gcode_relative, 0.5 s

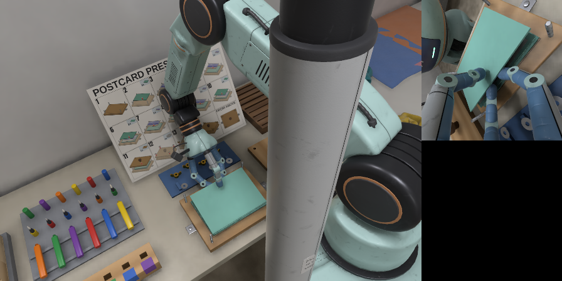R 312 152 838, -71 -8 -70, 70 7 -71, 22, tips 0 -19 146, 16 9 146, -16 9 146. Base. Camera -150 318 1559, 63 -22 -75, -42 -90 -8

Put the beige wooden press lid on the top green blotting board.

G91 G1 X19.7 Y-5.9 Z43.9 A1.7 B-15.1 C-0.3 S21.6
